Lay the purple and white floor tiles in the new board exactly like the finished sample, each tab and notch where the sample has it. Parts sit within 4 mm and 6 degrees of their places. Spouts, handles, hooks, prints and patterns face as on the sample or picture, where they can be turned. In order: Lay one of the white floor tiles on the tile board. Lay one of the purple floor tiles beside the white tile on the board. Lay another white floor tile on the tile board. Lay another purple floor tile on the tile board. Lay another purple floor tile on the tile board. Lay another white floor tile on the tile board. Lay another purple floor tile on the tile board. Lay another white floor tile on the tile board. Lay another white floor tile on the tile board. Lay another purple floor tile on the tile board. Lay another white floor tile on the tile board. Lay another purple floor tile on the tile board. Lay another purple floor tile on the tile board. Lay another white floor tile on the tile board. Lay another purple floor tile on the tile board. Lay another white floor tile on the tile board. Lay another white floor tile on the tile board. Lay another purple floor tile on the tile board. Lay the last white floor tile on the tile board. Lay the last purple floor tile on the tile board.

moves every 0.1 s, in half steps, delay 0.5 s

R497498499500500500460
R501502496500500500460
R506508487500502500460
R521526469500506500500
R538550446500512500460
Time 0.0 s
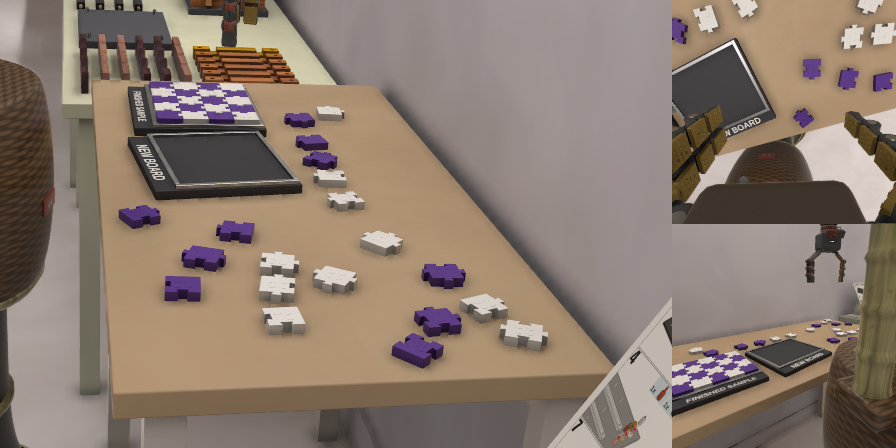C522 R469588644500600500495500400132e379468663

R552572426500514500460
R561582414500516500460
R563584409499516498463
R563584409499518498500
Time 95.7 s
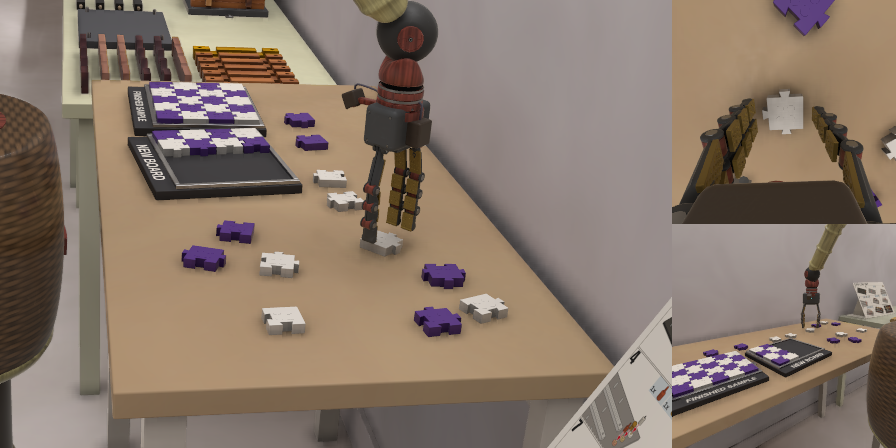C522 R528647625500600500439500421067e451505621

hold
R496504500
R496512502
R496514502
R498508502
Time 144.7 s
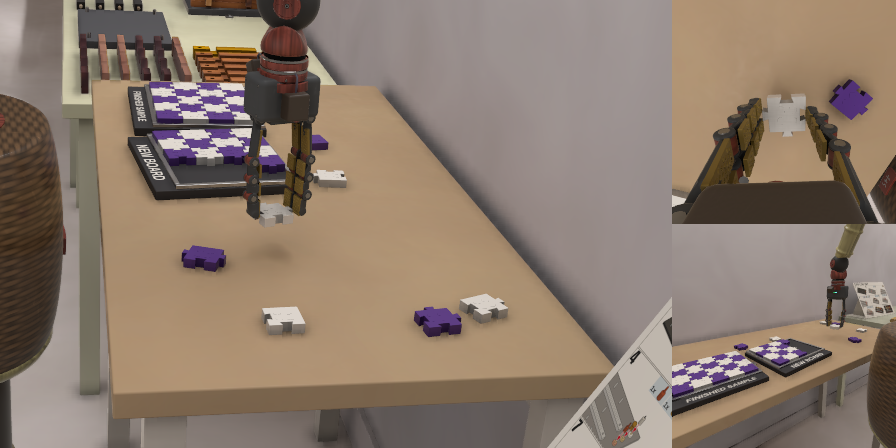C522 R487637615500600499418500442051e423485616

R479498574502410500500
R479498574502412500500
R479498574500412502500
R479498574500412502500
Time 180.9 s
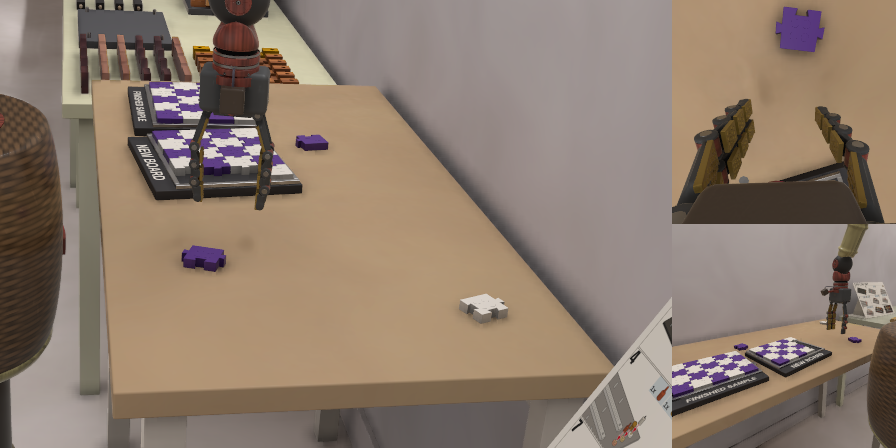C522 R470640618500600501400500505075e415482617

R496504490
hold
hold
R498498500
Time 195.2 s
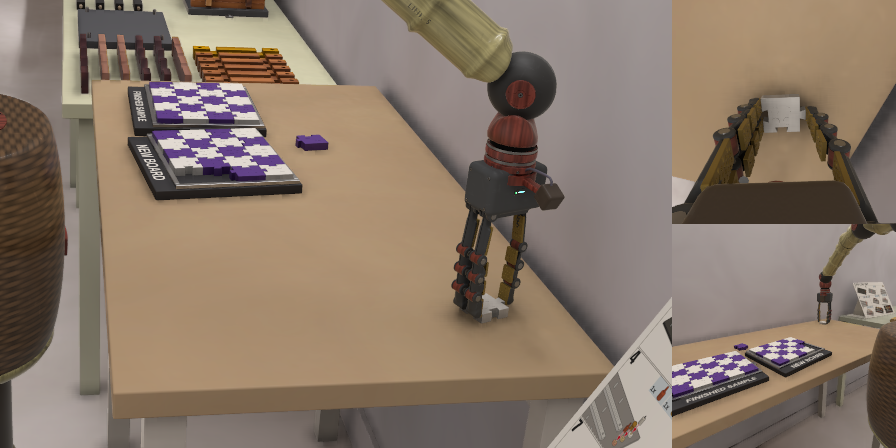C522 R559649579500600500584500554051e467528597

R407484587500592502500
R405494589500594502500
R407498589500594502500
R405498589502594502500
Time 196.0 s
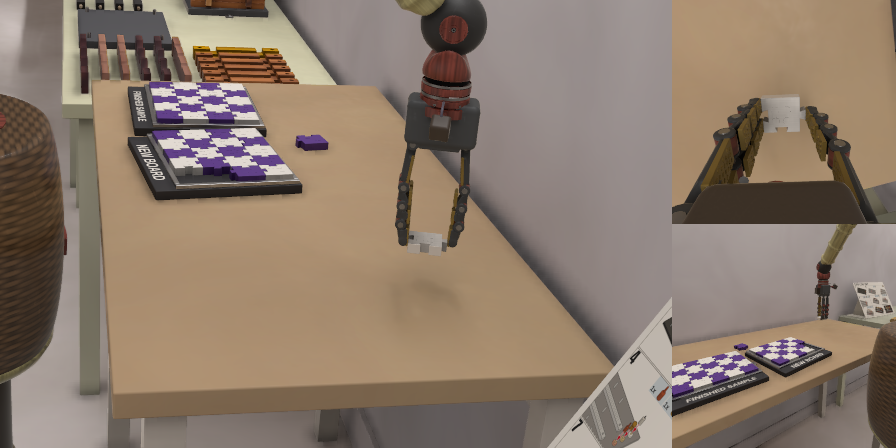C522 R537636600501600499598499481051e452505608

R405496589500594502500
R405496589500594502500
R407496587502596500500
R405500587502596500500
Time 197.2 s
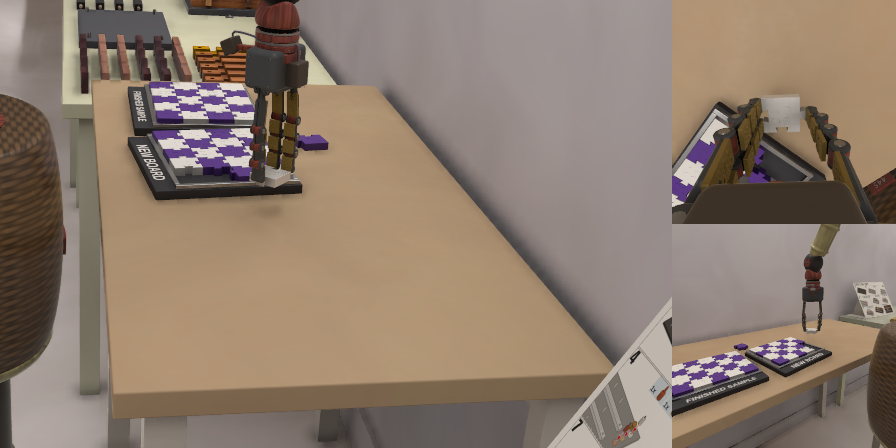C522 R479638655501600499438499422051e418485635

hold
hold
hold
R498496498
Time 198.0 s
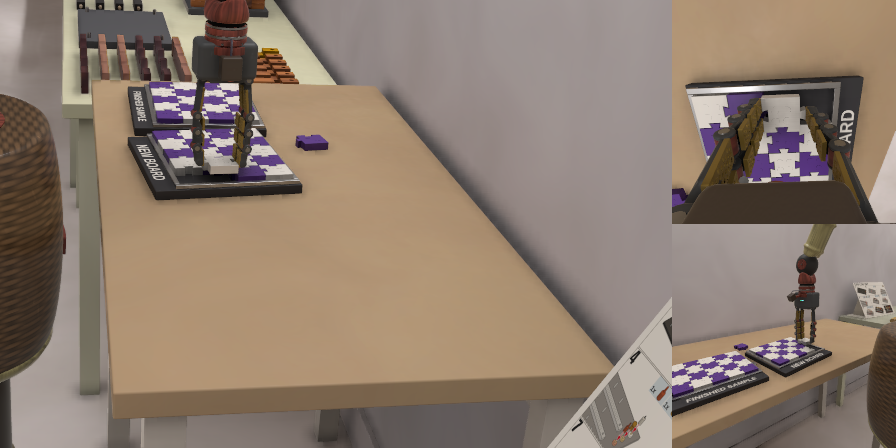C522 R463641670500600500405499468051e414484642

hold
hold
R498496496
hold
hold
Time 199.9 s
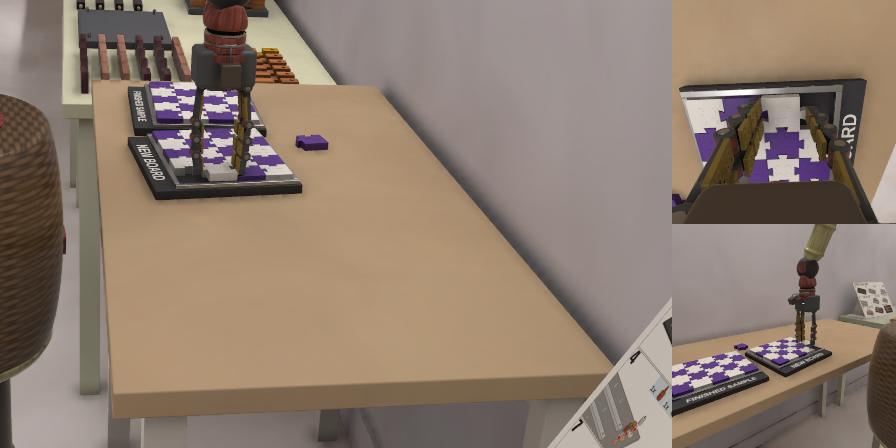C522 R463644670500600500405500468051e415486642

hold
R498494498
R498486498
R502478504500496500500
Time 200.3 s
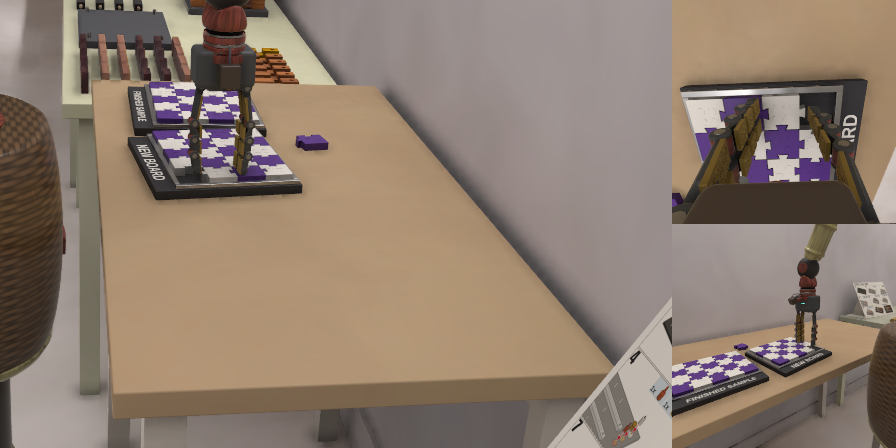C522 R463644670500600500405500468061e415486642

R516472524500480500500
R531472550500460500500
R547476579500440500500
R557482597500426500500
R563488607502418500500
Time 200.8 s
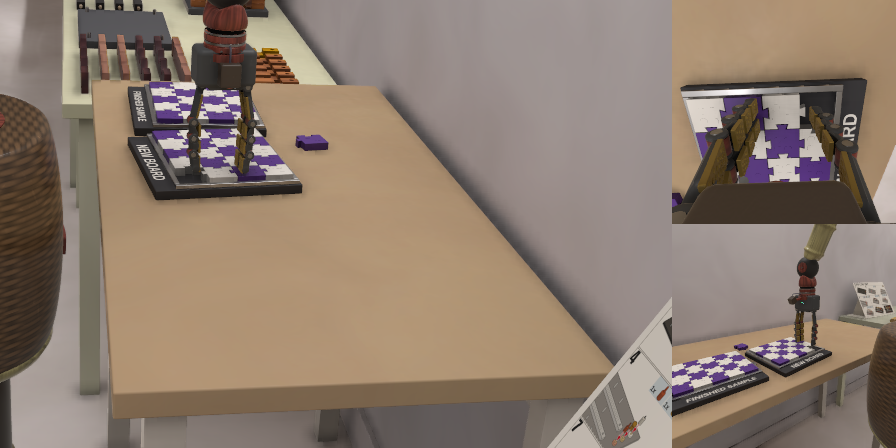C522 R463643670500600500405500468061e414485642

R563494609502416500500
R563502607502416500500
R563508607502416500500
R563518607502416500500
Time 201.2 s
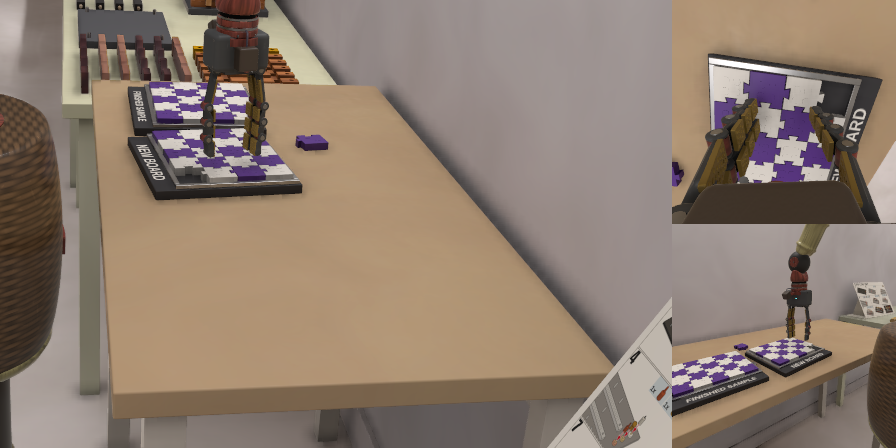C522 R469639679500600499416500446061e416486646

R563524607502416500500
R557528597502424498500
R549526583502436498500
R533520554502454498500
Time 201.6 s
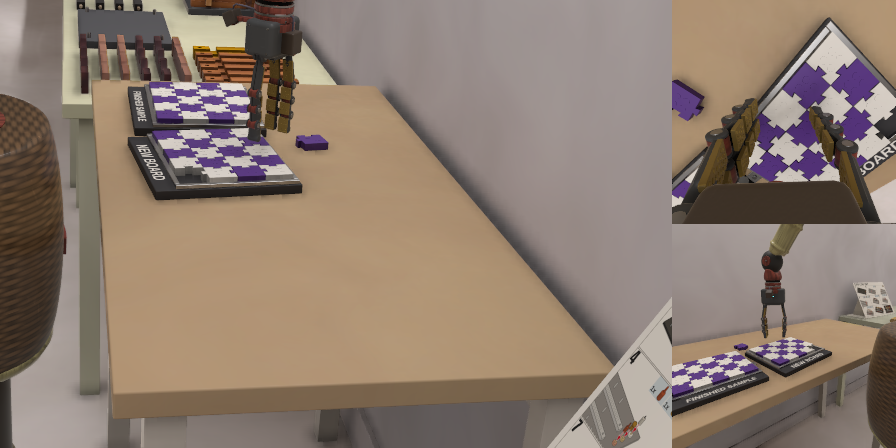C522 R483638704500600499466499406061e426496660

R520512532504472498500
R506504510504488498500
R502498502
hold
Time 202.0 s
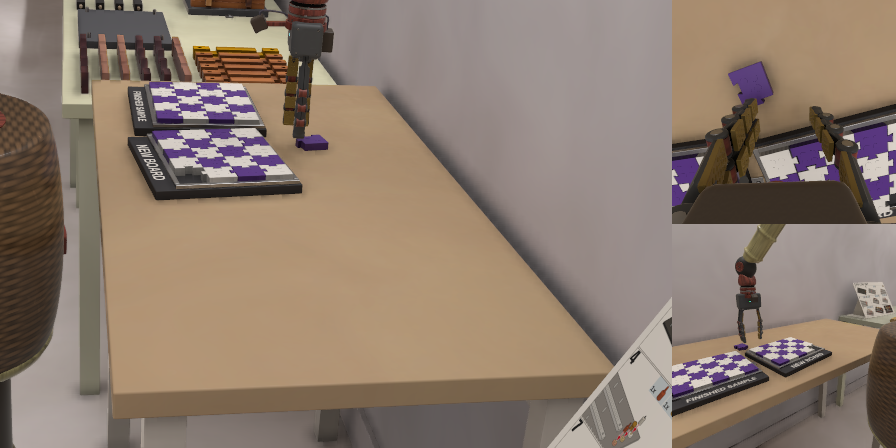C522 R494643723499600499515499401061e432506670

R500498498500500500500
hold
hold
R500502496
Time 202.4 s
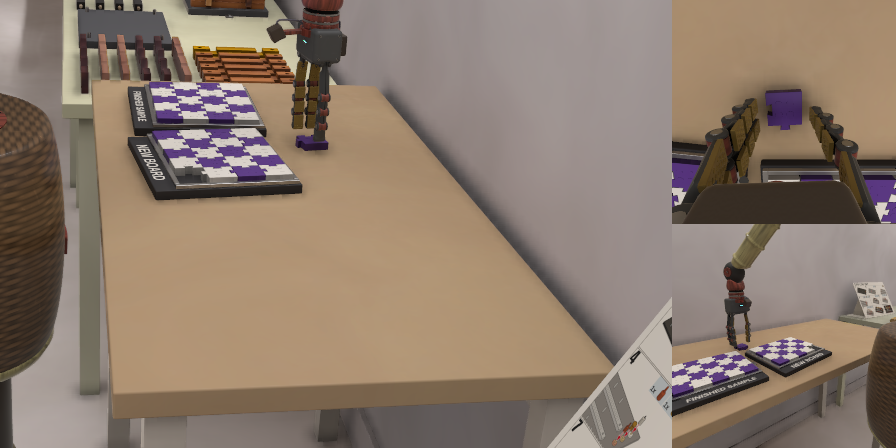C522 R499646731500600500537500407061e436513675

R502510496
R502514496500502500500
R502510498
hold
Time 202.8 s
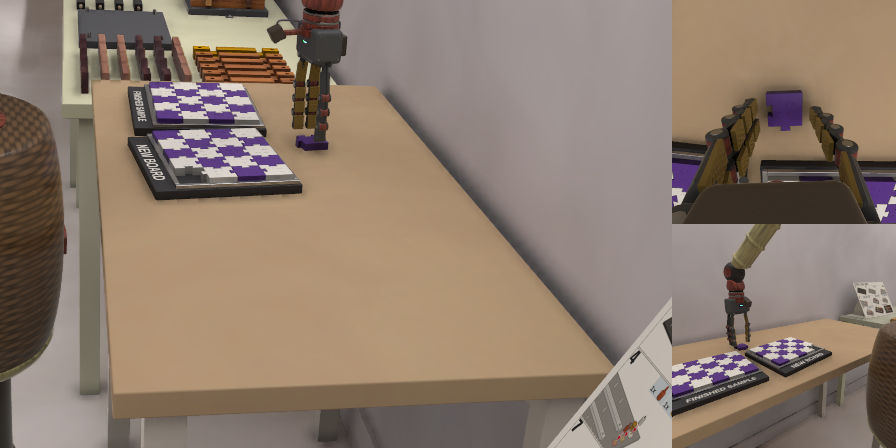C522 R499647732500600500538500407061e436513675

hold
hold
hold
hold
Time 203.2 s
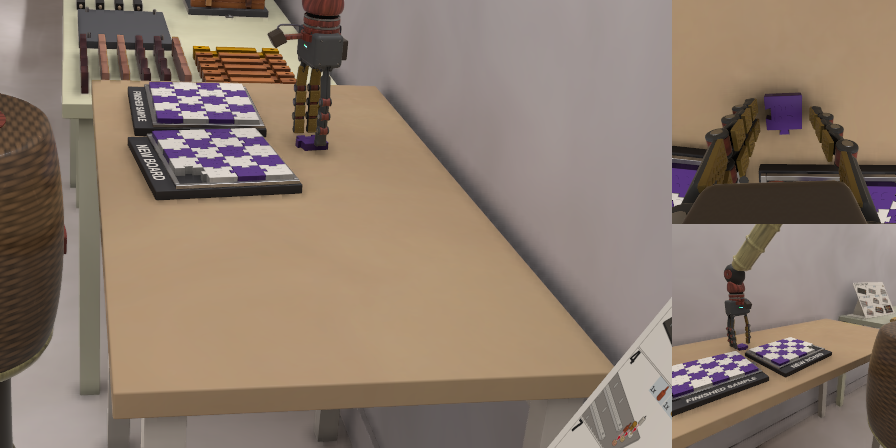C522 R500649731500600500537500407061e437515676

R498498498500500500479
hold
hold
hold
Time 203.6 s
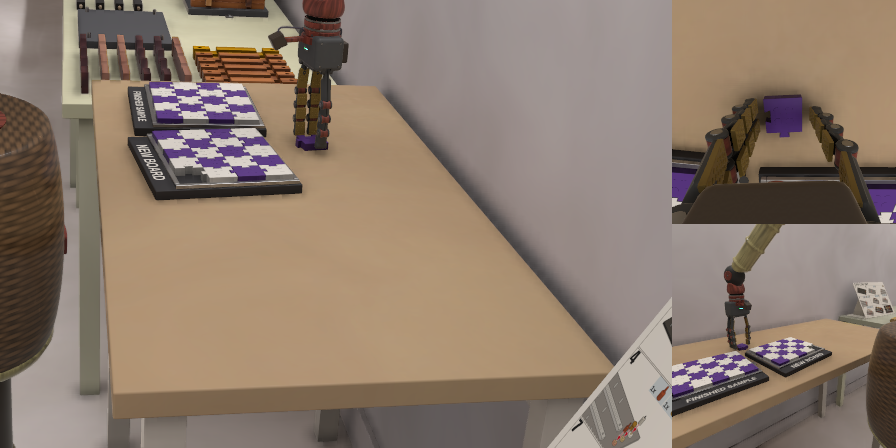C522 R500650731500600500537500407061e437515676

hold
hold
hold
hold
R498486498500500500495
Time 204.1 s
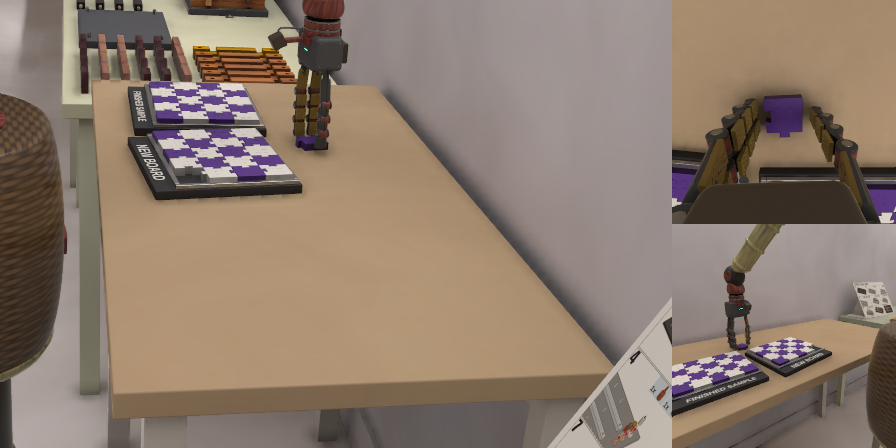C522 R500650731500600500537500407056e437516676

R498468496
R492450488502506500500
R482442474502516500500
R465446450500534500500
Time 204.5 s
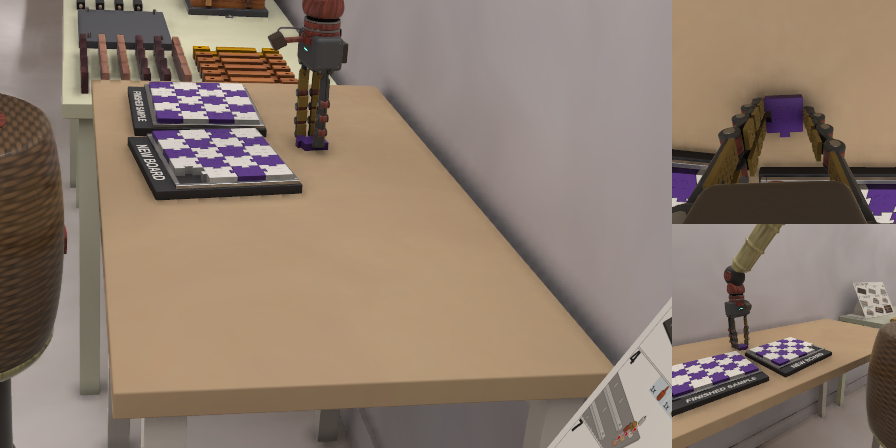C522 R500650731500600500537500407044e437516676

R445456423498554500500
R431472403500568500500
R425486395500572502500
R423494395500574502500
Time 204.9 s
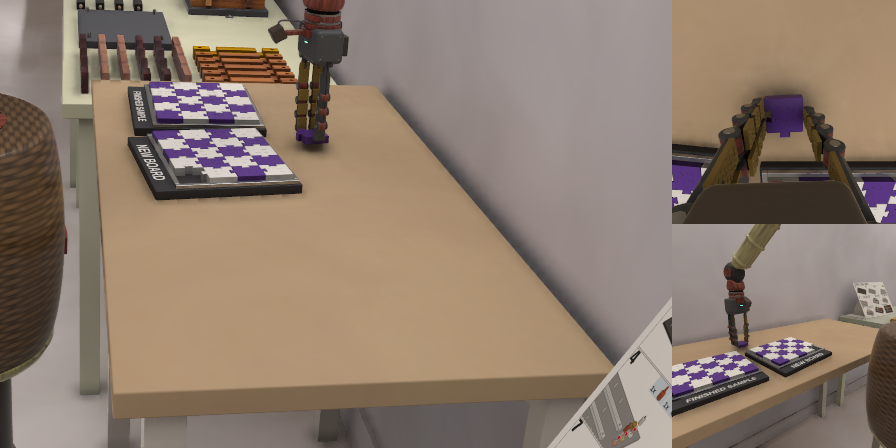C522 R499645731500600500536500407044e436512675

R425498397498574502500
R425498395498574502500
R425500395498574502500
R423504395498574502500
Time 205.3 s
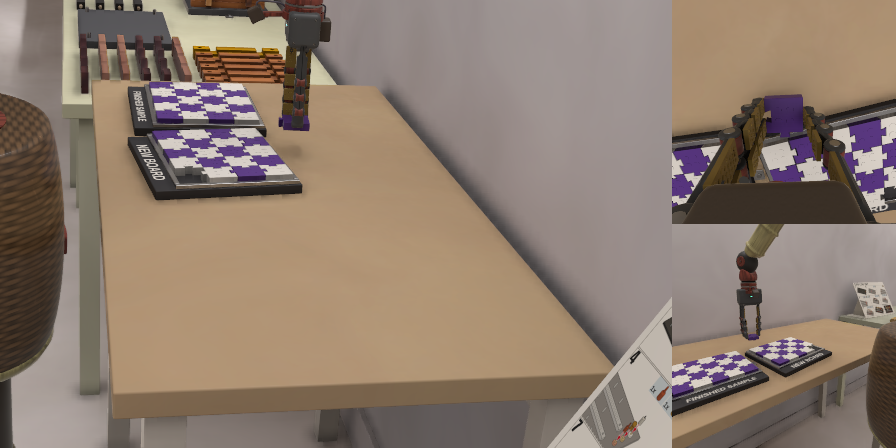C522 R490637718501600501503501400044e428499665

R423510395498574502500
R429512401500570500500
R435514411500564500500
R451510431498550500500
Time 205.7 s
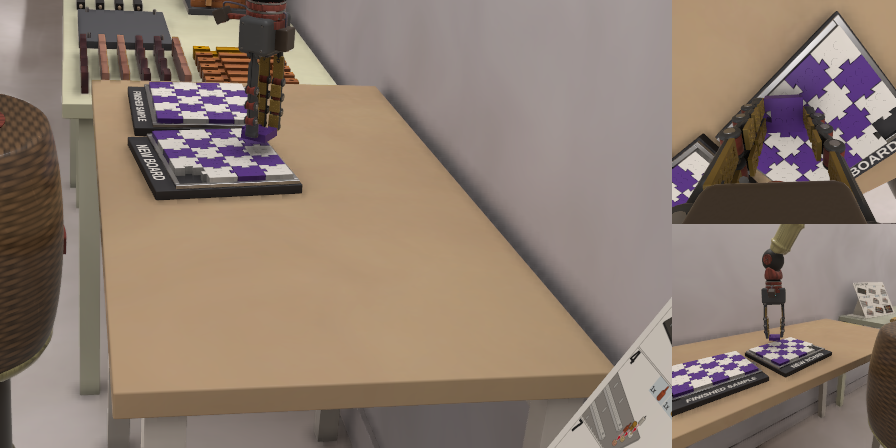C522 R475637697501600501454501411044e419489654

R467508454498532502500
R484502476498516502500
R492500490
R498498496500502500500
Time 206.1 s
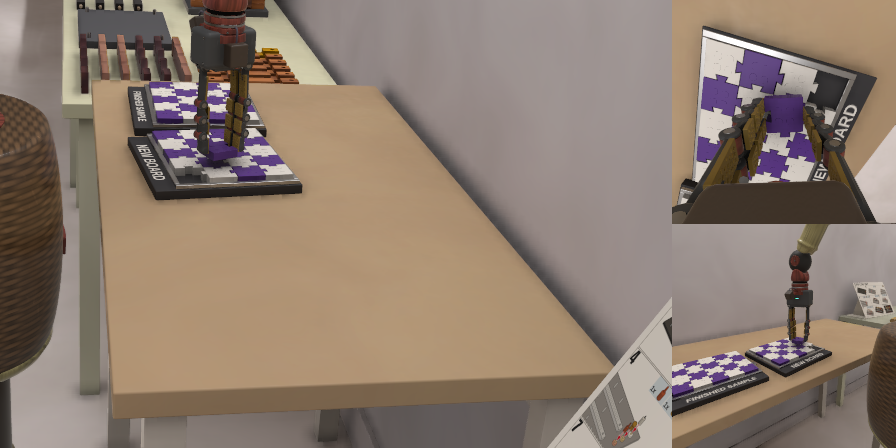C522 R459639675501600501414501450044e409483641

hold
hold
R500496498
R500498498
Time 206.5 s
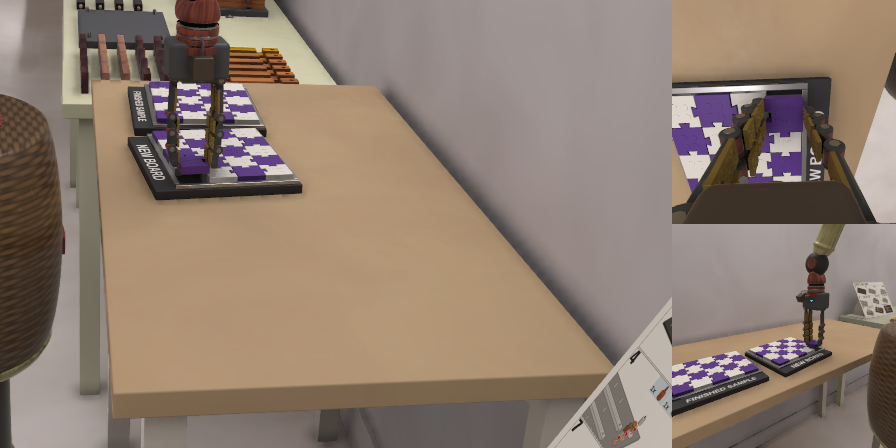C522 R453641666500600500405500469044e408482639

R500502498
R500506498
R500506498
R500506498
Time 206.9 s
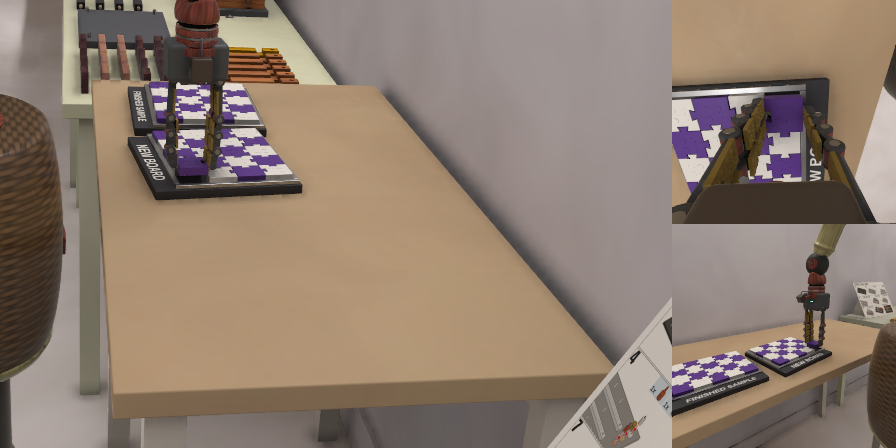C522 R453641666500600500405500469044e408482639

R498506498
hold
hold
hold
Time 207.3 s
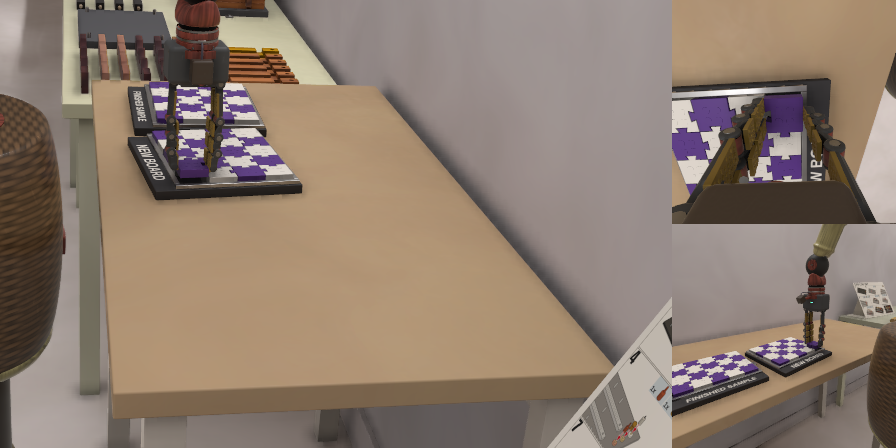C522 R453643666500600500405500469044e409483640

R498498496500500500536
hold
hold
hold
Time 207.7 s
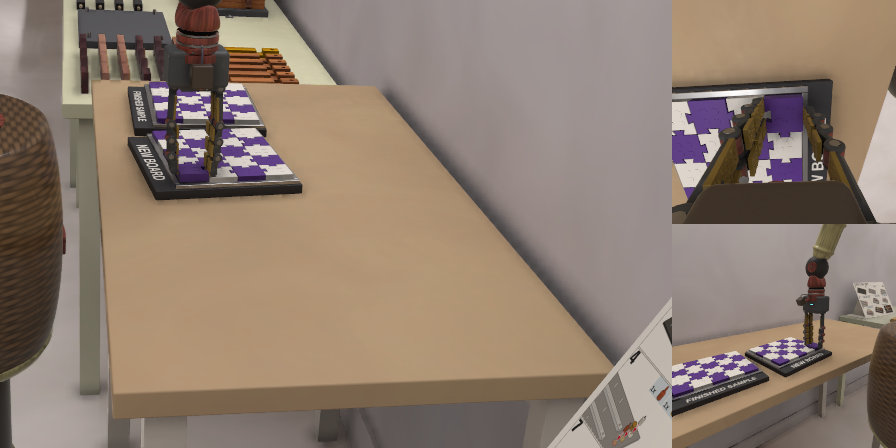C522 R453644666500600500405500469044e409483640

hold
hold
hold
hold
R500494498
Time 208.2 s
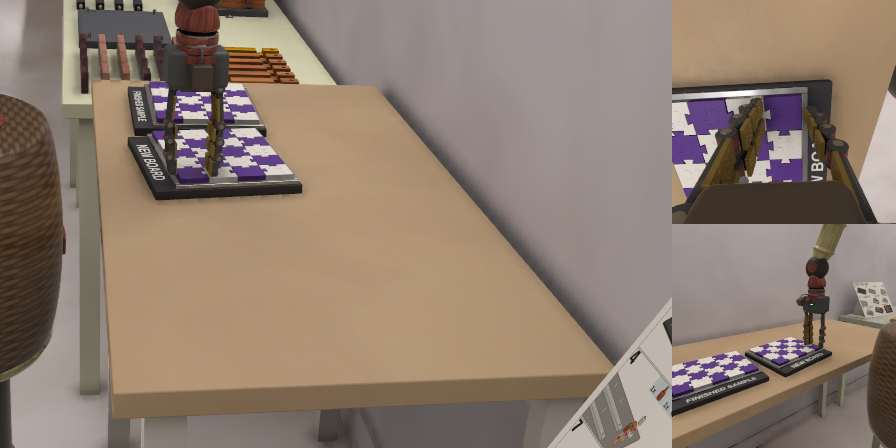C522 R453644666500600500405500469052e410484640

R500476498
R500454500
R500434506
R500424514
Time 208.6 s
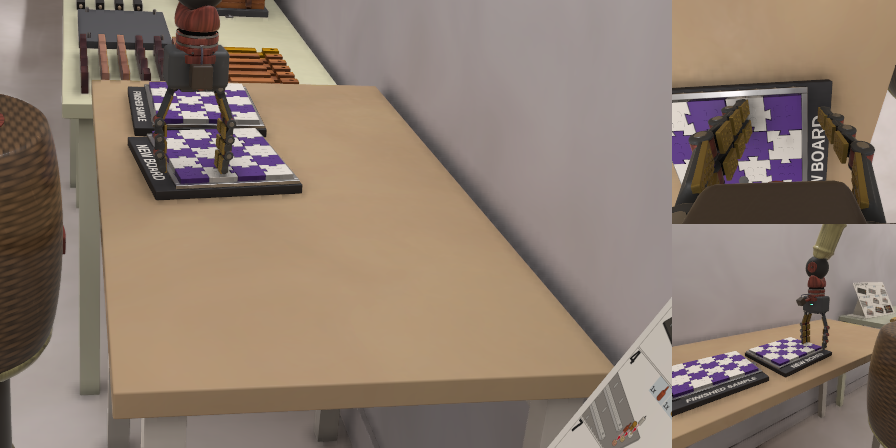C522 R453644666500600500405500469080e410484640

R506416536
R511412558500500500500
R517414576
R517422582
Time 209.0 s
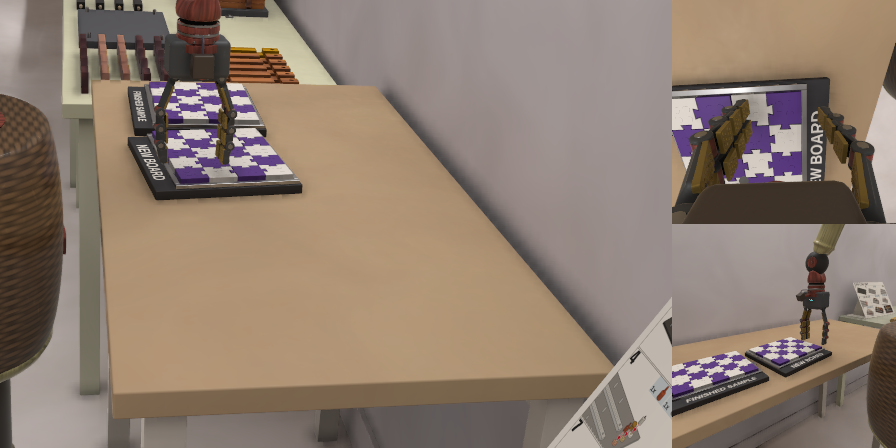C522 R453637667500600500405500469080e405480637

R517436584
R515452582
R513472574
R511488562
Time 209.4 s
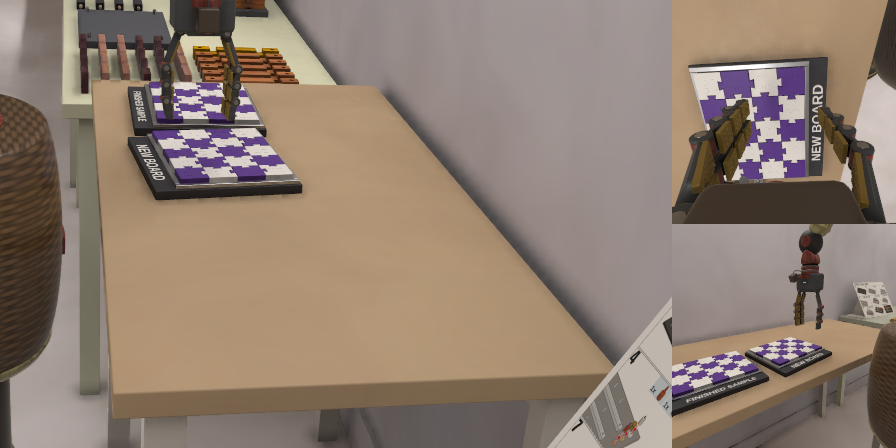C522 R455622675500600500405500469080e398475636

R507496542
R504496524
R500496508
hold
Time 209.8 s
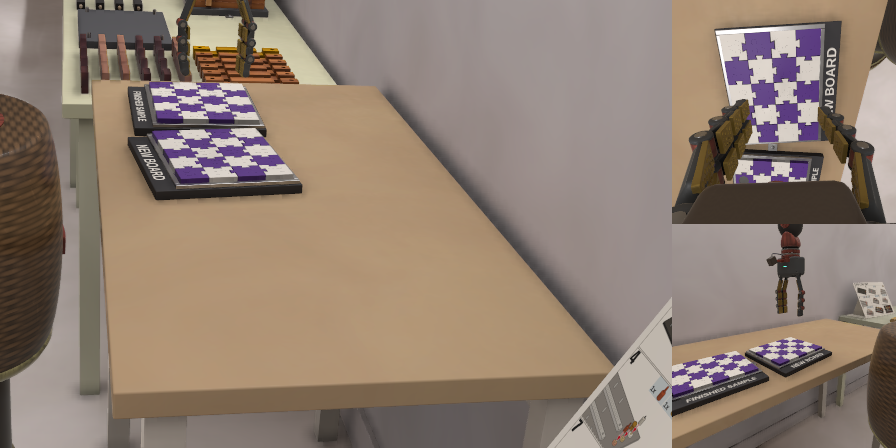C522 R458611692500600499405500469080e397474639

R498496498
hold
hold
hold
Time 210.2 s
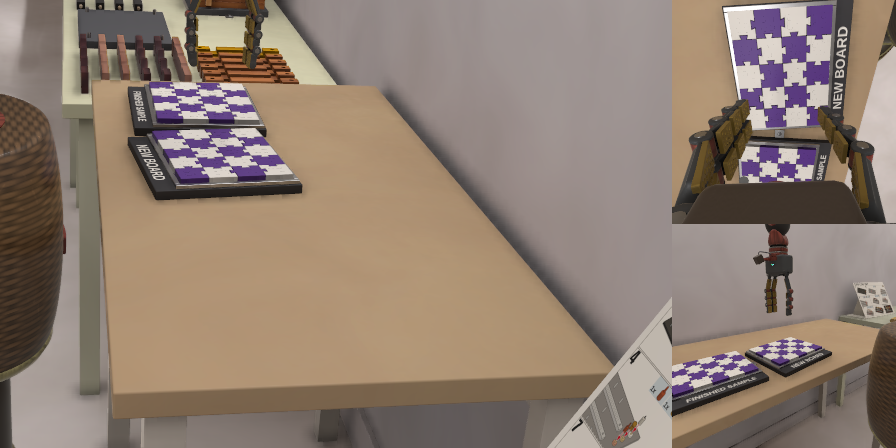C522 R460610701500600500405500469080e400475645

hold
hold
hold
hold
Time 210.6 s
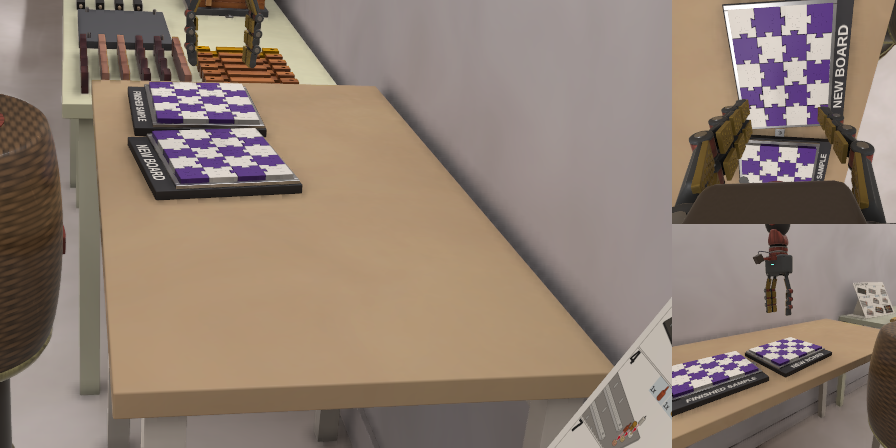C522 R460610701500600500405500469080e400475645

hold
hold
hold
hold
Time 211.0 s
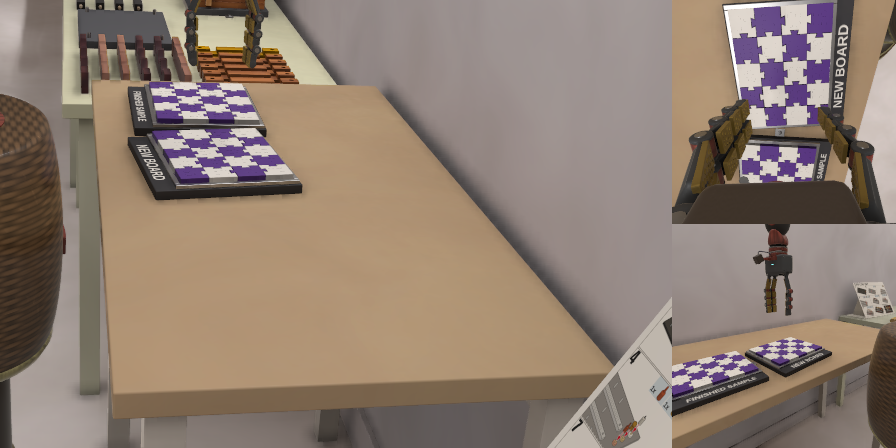C522 R460610701500600500405500469080e400475645

hold
hold
hold
hold
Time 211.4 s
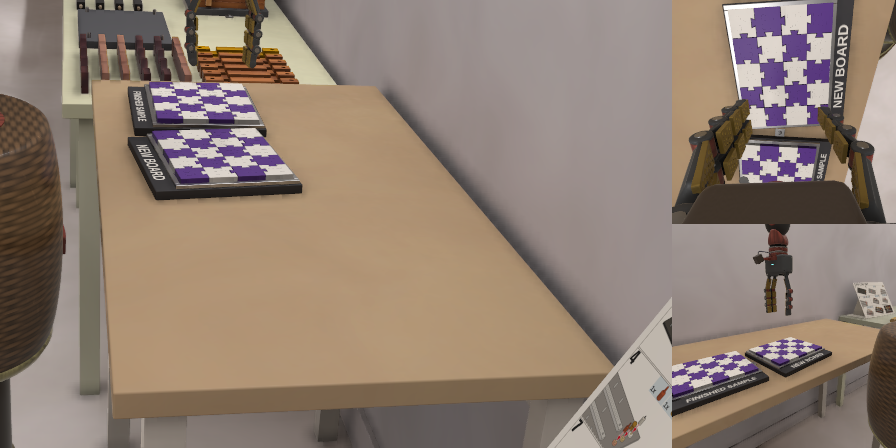C522 R460610701500600500405500469080e400475645

done
